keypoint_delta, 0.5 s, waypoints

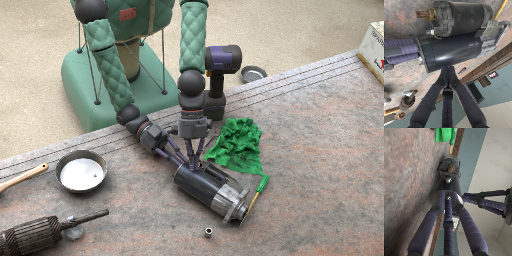R 95 1157 889, 74 10 -67, 52 -71 48, 15. L 124 1101 837, 11 80 -60, 99 -16 -4, 2. Camera 1648, 8 74 67, 99 -11 0

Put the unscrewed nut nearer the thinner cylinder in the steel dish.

R499500500520514525479487475 L499508501496501503505500503
